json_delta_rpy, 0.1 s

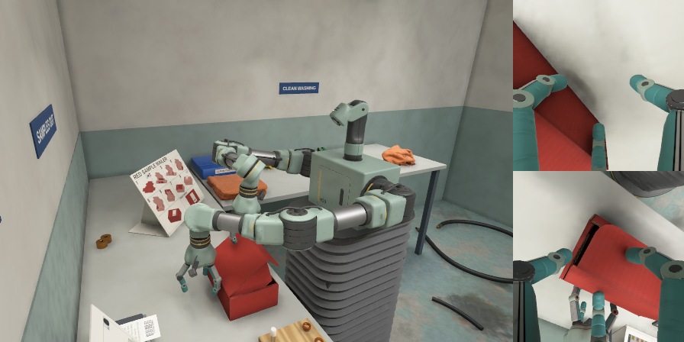R 435 -54 151, 9 -6 -99, 3 100 -6, 75, tips 0 -45 147, 40 23 146, -39 22 147. L 602 0 50, 0 -6 -100, 100 -4 0, 87, tips 0 52 147, 45 -26 147, -45 -26 147. Base. Camera 831 783 701, -44 -83 -33, -89 46 2

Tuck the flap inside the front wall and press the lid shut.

{"right": {"position": {"x": 5.3, "y": 0.2, "z": -6.1}, "rotation": {"roll": 0.0, "pitch": -0.4, "yaw": 0.0}, "grip": 0.52}, "left": {"grip": 0.62}}
